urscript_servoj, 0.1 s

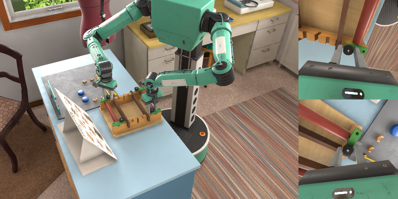R joints 54 39 -66 100 63 -93 46, 569 -196 109, 0 1 -100, 14 -99 -1, 33. L joints 83 29 -107 103 79 -72 -41, 528 90 110, -1 0 -100, -89 46 1, 33. Torso joints 780. Base. Camera 1602 760 1267, -64 -41 -65, -54 84 0
servoj([0.9354, 0.6802, -1.1563, 1.7476, 1.0965, -1.6282, 0.8096]) # right
rq_move(179) # right
servoj([1.4415, 0.5077, -1.8595, 1.8002, 1.3748, -1.2579, -0.7115]) # left
rq_move(178) # left
set_torso([0.780])
set_base([0.000, 0.000, 0.0000])

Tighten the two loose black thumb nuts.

servoj([0.9817, 0.6923, -1.2223, 1.7427, 1.1306, -1.5918, 0.3550]) # right
servoj([1.4236, 0.5110, -1.8393, 1.7997, 1.3636, -1.2702, -0.2345]) # left
set_torso([0.781])
